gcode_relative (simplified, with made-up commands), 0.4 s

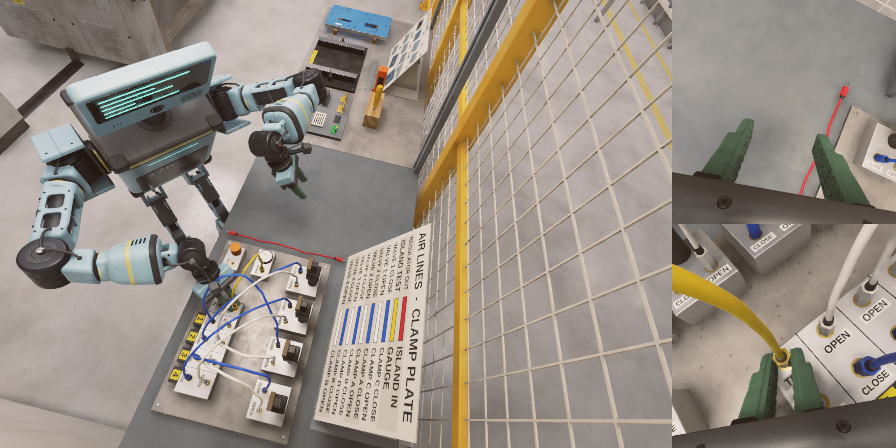R 650 -116 76, 61 7 -79, 15 -99 2, 15. L 520 249 232, 31 37 -87, 76 -65 0, 57. Base. Camera 1002 -161 1062, -32 41 -85, 66 74 11

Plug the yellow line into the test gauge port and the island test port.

T1 G91 G1 X-0.1 Y0.1 Z-9.9 A0.1 B-0.2 C-0.1 S0.4
